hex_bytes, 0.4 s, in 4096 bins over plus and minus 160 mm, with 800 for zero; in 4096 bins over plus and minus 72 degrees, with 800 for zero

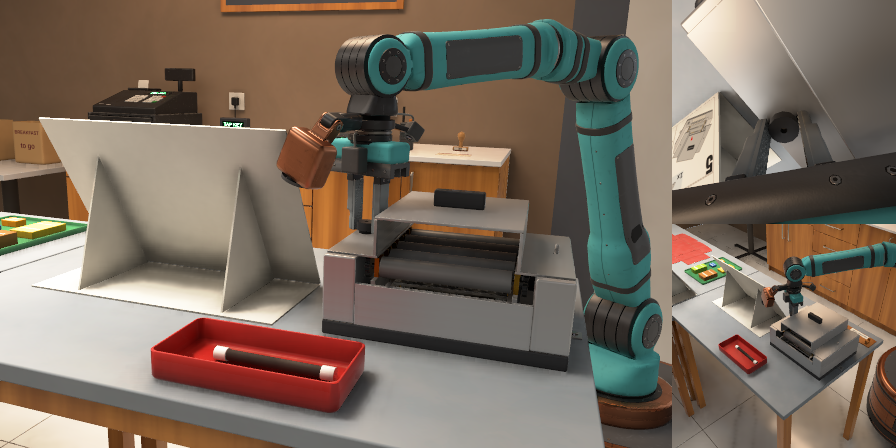R 51 187 873, 0 100 0, 76 0 -65, 31. Camera 296, 1 21 98, 100 -3 0

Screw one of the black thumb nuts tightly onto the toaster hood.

7FC7FC7FA8008027CFA5B
